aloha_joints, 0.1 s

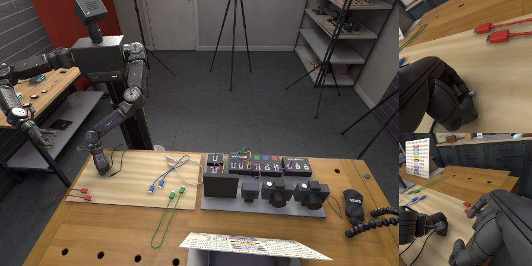R joints 93 61 -111 97 139 -23 7, 554 -169 202, -17 76 -62, 98 17 -6, 24, tips 14 14 91, 13 65 92, 6 36 62, -9 34 55, -18 33 50. L joints 66 4 -96 57 32 -66 107, 630 0 5, 9 -15 -98, -86 -51 0, 2, tips 15 -27 89, 16 -45 91, 6 -37 58, -8 -33 52, -17 -33 47. Torso joints 847. Base. Camera 1371 493 925, -73 3 -68, 8 100 -4
[1.156, 0.069, -1.680, 0.999, 0.566, -1.155, 1.872, 0.02, 0.015, -0.027, 0.089, 0.016, -0.045, 0.091, 0.006, -0.037, 0.058, -0.008, -0.033, 0.052, -0.017, -0.033, 0.047, 1.616, 1.056, -1.938, 1.685, 2.434, -0.406, 0.131, 0.30, 0.014, 0.014, 0.091, 0.013, 0.065, 0.092, 0.006, 0.036, 0.062, -0.009, 0.034, 0.055, -0.018, 0.033, 0.050, 0.847, 0.000, 0.000, 0.000]

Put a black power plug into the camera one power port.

[1.162, 0.074, -1.676, 1.011, 0.570, -1.165, 1.869, 0.00, 0.016, -0.038, 0.085, 0.018, -0.035, 0.085, 0.006, -0.037, 0.055, -0.008, -0.033, 0.050, -0.017, -0.033, 0.046, 1.612, 1.041, -1.908, 1.652, 2.412, -0.486, 0.045, 0.30, 0.014, 0.014, 0.091, 0.013, 0.065, 0.092, 0.006, 0.036, 0.062, -0.009, 0.034, 0.055, -0.017, 0.032, 0.049, 0.847, 0.000, 0.000, 0.000]
